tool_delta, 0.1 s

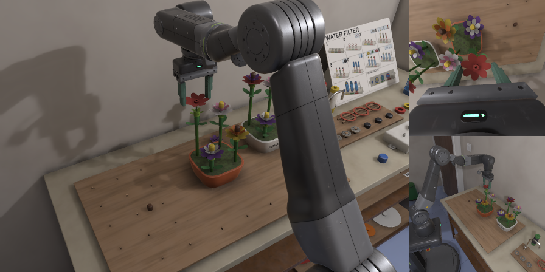R -25 506 845, 0 100 0, -88 0 -48, 68. Base. Camera 794, 0 60 80, 100 0 0

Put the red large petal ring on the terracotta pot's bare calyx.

R500499503500500500498 B500500500
